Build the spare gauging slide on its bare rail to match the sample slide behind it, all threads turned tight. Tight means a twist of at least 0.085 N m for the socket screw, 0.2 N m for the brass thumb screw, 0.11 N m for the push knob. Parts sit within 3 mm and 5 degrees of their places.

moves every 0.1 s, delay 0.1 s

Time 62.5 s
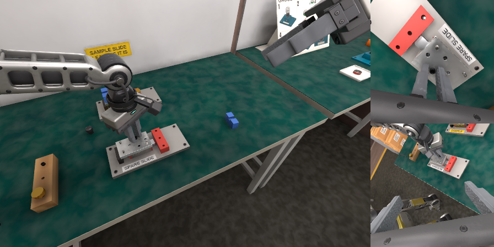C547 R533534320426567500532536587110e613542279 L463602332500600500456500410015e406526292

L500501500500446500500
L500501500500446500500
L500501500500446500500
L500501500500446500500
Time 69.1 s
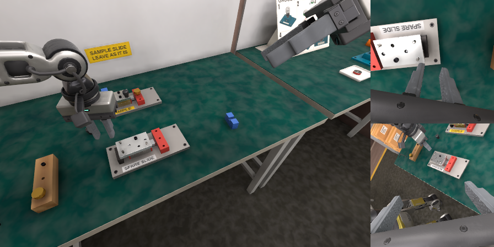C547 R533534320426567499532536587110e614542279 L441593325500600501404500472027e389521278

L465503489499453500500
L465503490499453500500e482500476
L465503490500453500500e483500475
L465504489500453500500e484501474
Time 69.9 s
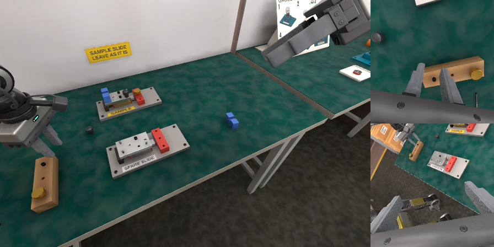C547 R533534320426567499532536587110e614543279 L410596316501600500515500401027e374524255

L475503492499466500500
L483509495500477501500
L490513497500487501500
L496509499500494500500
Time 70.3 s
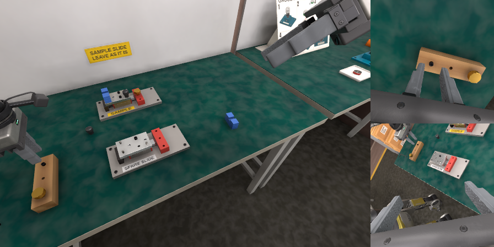C547 R533534320426567499532536587110e614543279 L402599314500600500549500413027e372526251

L499503500
hold
hold
L500509500
L500518500500501501500
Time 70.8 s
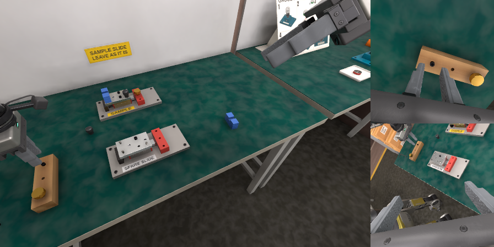C547 R533534320426567499532536587110e614543279 L401601314500600500552500415027e372527251

L500518500
L500513500
L500507500
L500502500
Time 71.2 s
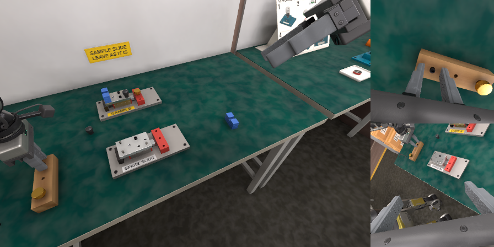C547 R533534320426567499532536587110e614543279 L401608314499600500551500414027e373528252

hold
L500500500500500500472
hold
hold
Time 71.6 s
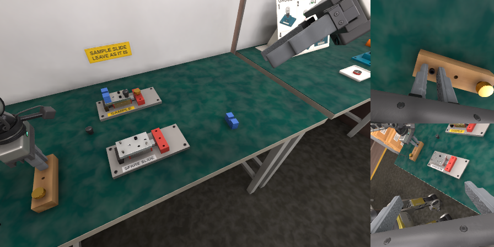C547 R533534320426567499532536587110e614543279 L401608314499600500551500414008e373528252

hold
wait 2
L500486500e499493496
L501471500500499500500e498489493
L504457501500495500500
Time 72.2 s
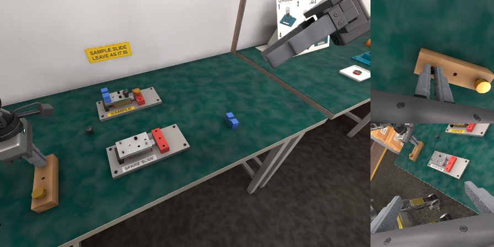C547 R533534320426567499532536587110e614543279 L401602314499600500552501414008e372526251

L509451502500489500500
L520453503500477500500
L531462505500465500500
L536478507500459500500e510486522
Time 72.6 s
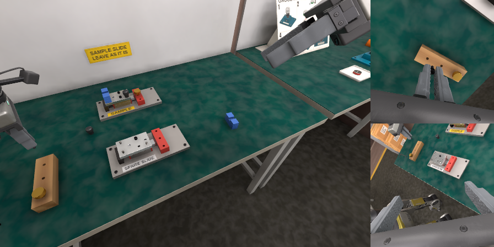C547 R533534320426567499532536587110e614543279 L410582315499600501578501437008e374521253

L538492507500456499500e512486524
L539498507500454499500e514489526
L539500507500454499500
L539500507500454500500
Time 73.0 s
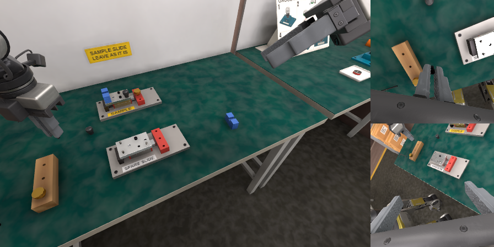C547 R533534320426567500532536587110e614543279 L425580318499600500600501492008e378516261

L538500507500454500500
L538500507501454500500
L539500507501454499500
L539500507500455499500e525490524
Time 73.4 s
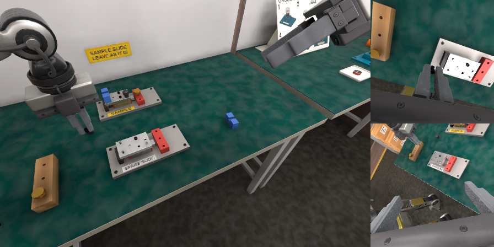C547 R533534320426567499532536587110e614543279 L444580321499600500576500565008e389513276

L538501507500455500500
L538506507501455500500
L536513506501457499500
L527524505500467499500
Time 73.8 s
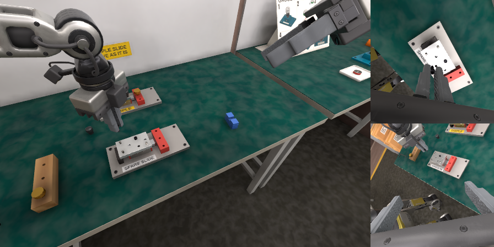C547 R533534320426567499532536587110e613542279 L461582324499600500518500598008e402510286

L517533503500478500500
L509532502500489500500
L503523501500496500500
L500512500
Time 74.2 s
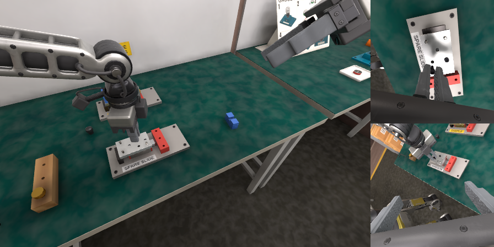C547 R533534320426567499532536587110e614542279 L466594325499600500497500600008e407515291

L500504500
hold
hold
L500503500
L500506500
